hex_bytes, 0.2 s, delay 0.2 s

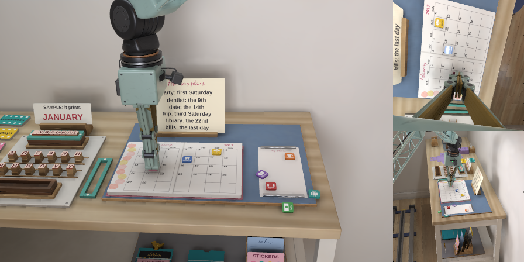R -137 575 826, -1 99 -12, -9 -12 -99, 0. Base. Camera 622, -3 52 86, 100 5 0

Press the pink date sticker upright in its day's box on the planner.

7FF800806800800800FFA800800800
